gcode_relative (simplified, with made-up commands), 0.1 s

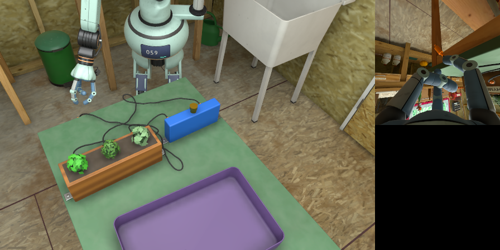R 424 -293 818, 55 -22 -81, 72 61 32, 31, tips 0 29 102, 18 10 147, -18 11 146. Base. Camera 1307 81 1723, -64 5 -77, 3 100 4

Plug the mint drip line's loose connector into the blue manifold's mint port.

G91 G1 X3.6 Y-2.2 Z-7.1 A2.2 B-0.7 C-0.2 S30.6
